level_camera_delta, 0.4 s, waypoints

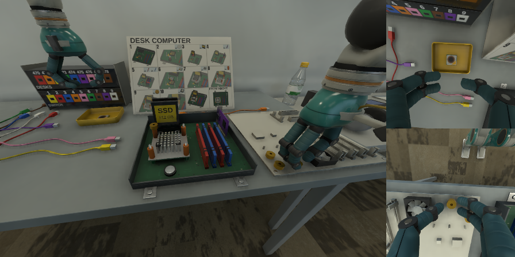R 232 203 199, 0 100 0, -97 0 -24, 24, tips 0 -21 146, 12 20 147, -12 20 147. L -337 110 409, -3 100 9, 98 1 20, 33, tips 0 26 130, 12 -24 131, -12 -25 131. Base. Head -8 33. Camera 235, 0 54 84, 100 0 0

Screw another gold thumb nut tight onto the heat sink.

R500510500500499500486t500508500i500493500m500493500 L500500500500500500499t500500500i500500500m500500500 B500500500
